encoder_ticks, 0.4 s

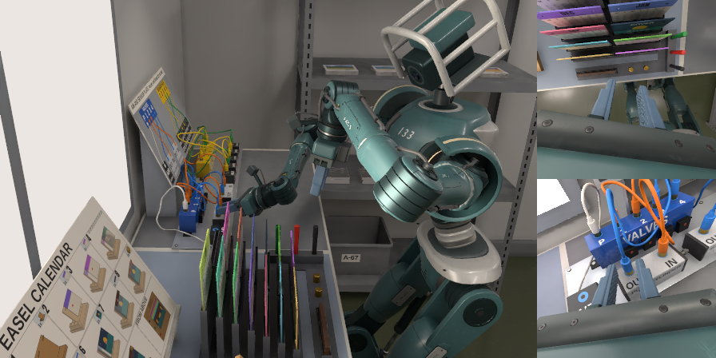R joints 64 37 -95 105 0 -88 -75, 563 -198 73, 84 -33 -43, -37 -93 -1, 27. L joints 117 53 -82 128 112 -97 -121, 333 167 318, 17 -6 -98, -34 -94 0, 32. Torso joints 381. Base. Camera 472 1217 807, -3 -91 -41, -100 2 2
2782,2467,964,3244,2048,1051,1190,27,3379,2647,1111,3508,3327,950,667,32,381,0,0,2048

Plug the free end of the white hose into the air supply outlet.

2832,2502,1087,3340,2318,1001,1107,32,3379,2647,1111,3507,3327,950,667,32,381,0,0,2048
